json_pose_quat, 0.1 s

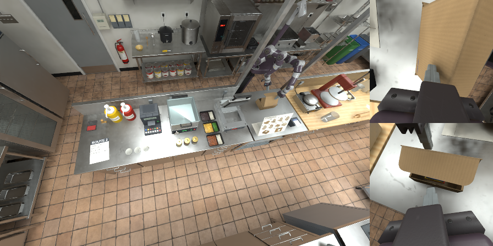R 373 -25 199, 56 28 -78, 44 -90 -1, 0. L 526 39 178, 1 -11 -99, -100 -1 -1, 0. Base. Camera 1306 -1551 1540, -41 14 -90, 21 98 6
{"right": {"position": [0.373, -0.025, 0.199], "rotation": [0.080, -0.919, -0.214, -0.322], "gripper": 0.000}, "left": {"position": [0.526, 0.039, 0.178], "rotation": [0.033, 0.711, -0.701, 0.042], "gripper": 0.000}, "base": [0.000, 0.000, 0.000]}

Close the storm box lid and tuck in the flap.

{"right": {"position": [0.404, -0.025, 0.229], "rotation": [0.082, -0.911, -0.199, -0.352]}, "left": {"position": [0.526, 0.039, 0.177]}}
